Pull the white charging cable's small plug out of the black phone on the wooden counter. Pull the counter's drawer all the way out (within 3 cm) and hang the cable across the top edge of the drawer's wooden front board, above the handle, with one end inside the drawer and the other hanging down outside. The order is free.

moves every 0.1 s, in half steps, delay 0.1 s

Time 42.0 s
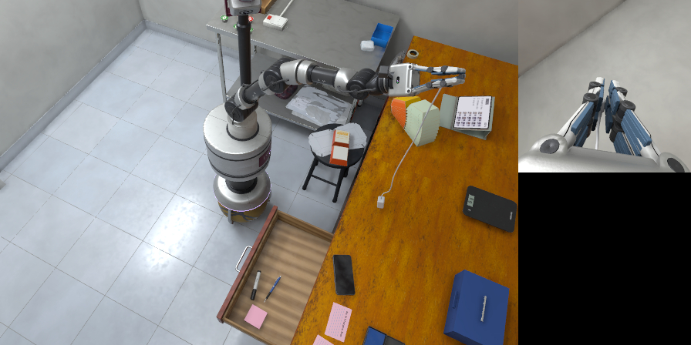C559 R613653408562441448498565424010e517726490

R411498432503520503500
R408498431503520503500
R409498429503520501500
R411500428502520499500
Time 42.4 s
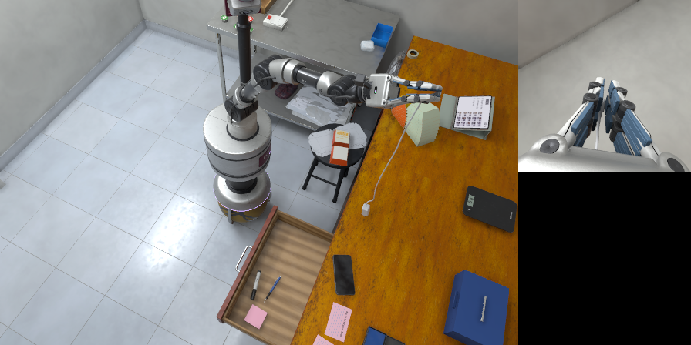C559 R594653394555443439486566426010e509723490

R412500430502520499500
R410500431500520500500
R410500431500520500500
R409500429499520498500
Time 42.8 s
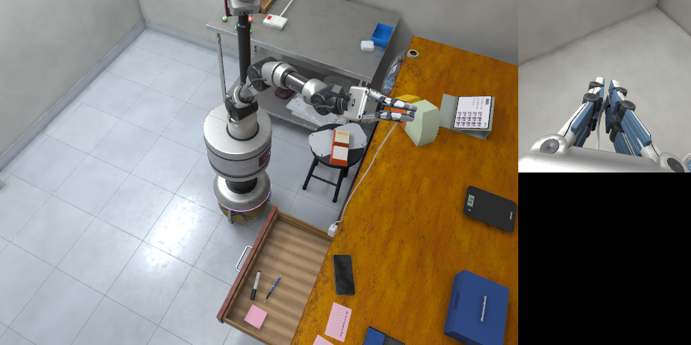C559 R577653382547443433478566428010e505722487

R412500430498520496500
R410502431497518497500
R410506431497518499500
R410514431500518500500
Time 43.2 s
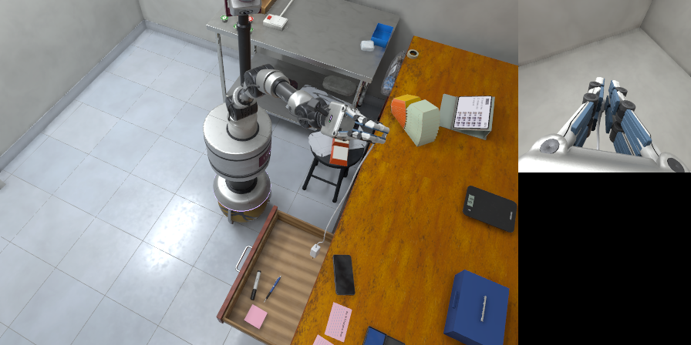C559 R556654365536442427468565431010e501725479

R415526433504518500500
R421544437508518503500
R441568452516514506500
R460592470523508507500
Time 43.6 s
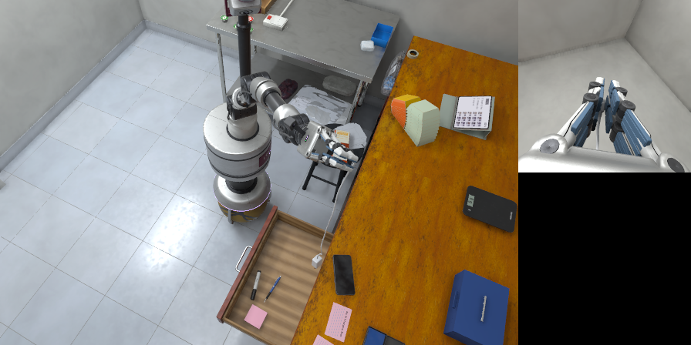C559 R540663352529447420459568440010e496726476

R481604487527504507500
R493612494528502509500
R501612497528500509500
R504610498526500508500
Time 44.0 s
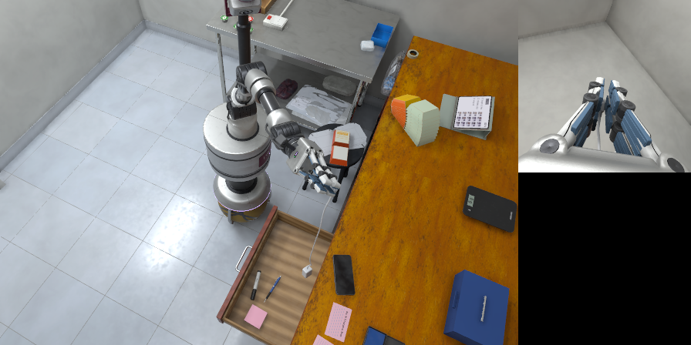C559 R538683350530462412454575452010e493722483

R502594499521500508500
R501578497518500505500
R501564497515500504500
R501560497513500505500
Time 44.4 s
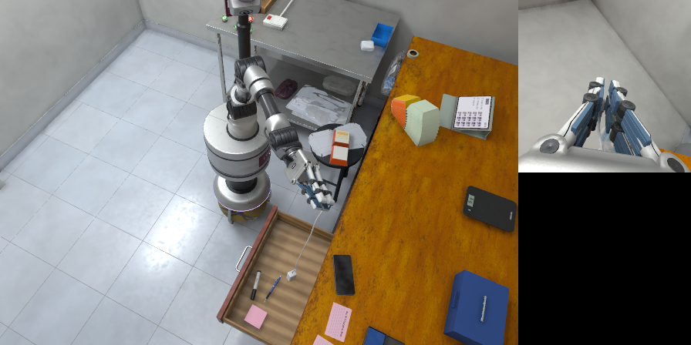C559 R538703350531478408450579464010e492719487

R502554499511500504500
R500546500510500502500
R500528500
R500510500503500501500
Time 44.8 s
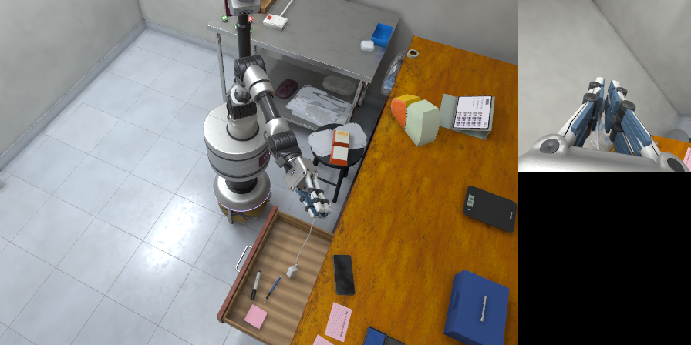C559 R538712350531484406448580469010e492719488

hold
hold
hold
hold
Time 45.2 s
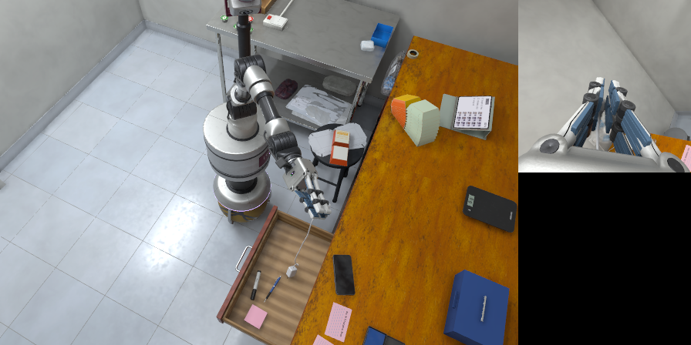C559 R538713350532485406448580470010e492719488

hold
hold
hold
hold
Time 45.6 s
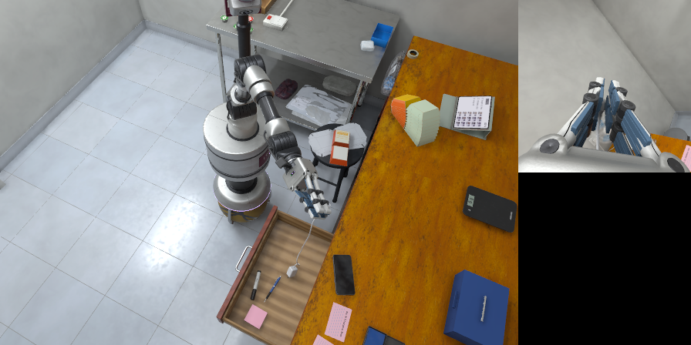C559 R538713350532485406448580469010e492719488

hold
hold
hold
hold
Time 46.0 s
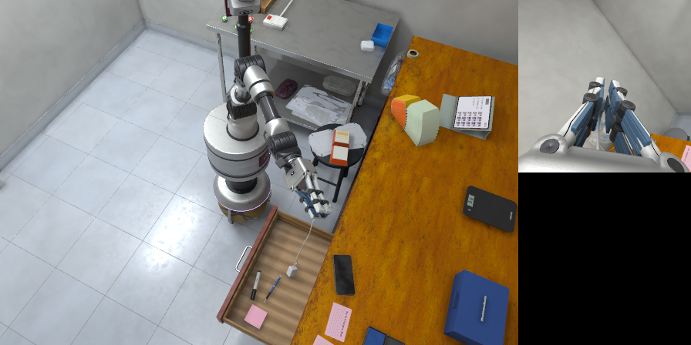C559 R538713350532485406448580469010e492719488

hold
R496500502
R475510507503504501500
R447522513506508504500
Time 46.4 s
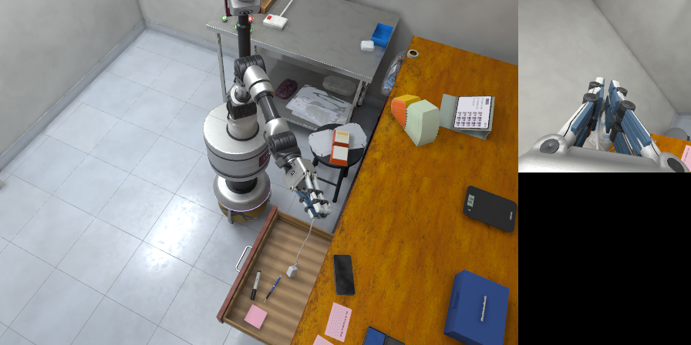C559 R536713350531485406447580470010e491719489

R419532521509510505500
R403538523511514504500
R397544524511516504500
R395546525513516505500
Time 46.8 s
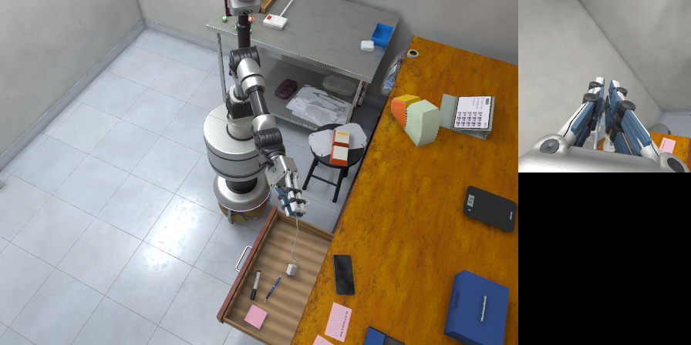C559 R518721355522492403443580480010e486715497

R395544525513516505500
R393544526511518504500
R393546526510520502500
R392546524510520502500
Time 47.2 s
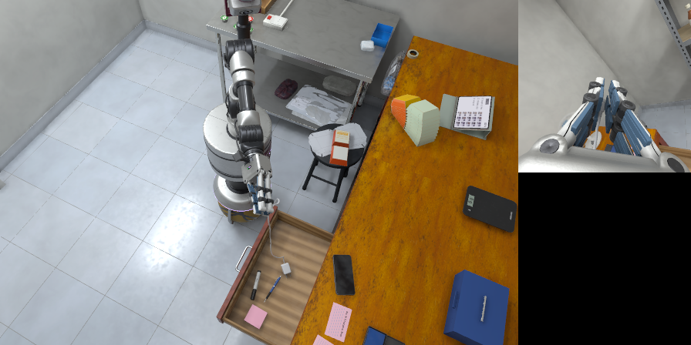C559 R496731361511500401439579494010e482713505

R394544523511520504500
R395546525511520504500
R395546525512520501500
R393550526512520501500
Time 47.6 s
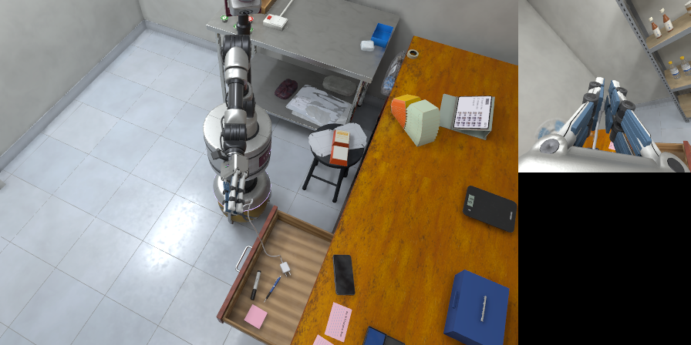C559 R477739366499507400438578506010e480713508

R393550526510518502500
R396554527511518504500
R398556528512518503500
R403560528514518502500
